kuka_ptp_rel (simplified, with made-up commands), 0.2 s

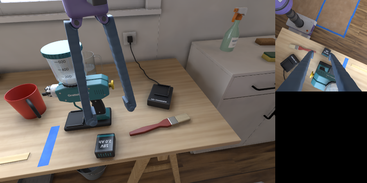R joints 28 42 93 3 49 42, 678 -334 179, -3 6 -100, 95 30 -2, 96. Torso joints 204. Camera 633 -24 500, -10 -76 -64, -99 15 -2

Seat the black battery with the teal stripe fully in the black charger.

PTP_REL {A1 -1.51, A2 3.24, A3 -1.95, A4 1.30, A5 -1.46, A6 9.21}
